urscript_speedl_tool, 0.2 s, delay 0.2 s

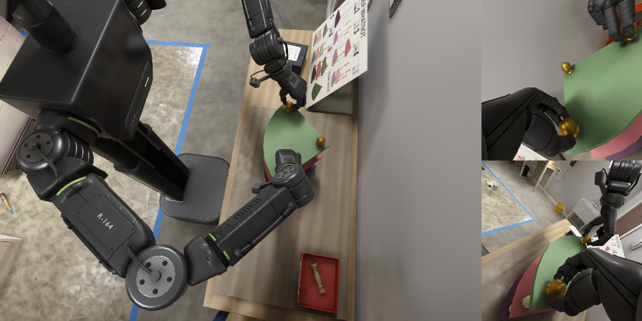R 58 677 214, 1 100 -1, 3 1 100, 19, tips 13 22 104, 20 54 105, 5 55 104, -8 33 50, -18 33 45. L 99 675 422, -1 100 1, -86 -2 51, 19, tips 12 -22 104, 21 -54 106, 5 -52 105, -8 -34 51, -17 -33 46. Base. Camera 941, -8 94 34, 100 8 0

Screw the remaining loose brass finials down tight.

speedl(in_tool([0.002, -0.001, 0.002, 0.02, 0.01, 1.50]), a=5) # right
rq_move(240) # right
set_thumb([0.000, 0.000, 0.000]) # right
set_index([0.000, 0.000, 0.000]) # right
set_middle([0.000, 0.000, 0.000]) # right
set_ring([0.000, 0.000, 0.000]) # right
set_little([-0.002, 0.005, -0.003]) # right
speedl(in_tool([-0.004, -0.009, 0.002, 0.00, 0.01, 1.52]), a=5) # left
rq_move(242) # left
set_thumb([0.000, 0.000, 0.000]) # left
set_index([0.000, 0.000, 0.000]) # left
set_middle([0.000, 0.000, 0.000]) # left
set_ring([0.000, 0.000, -0.005]) # left
set_little([-0.002, -0.005, -0.005]) # left
set_base([0.000, 0.000, 0.00])
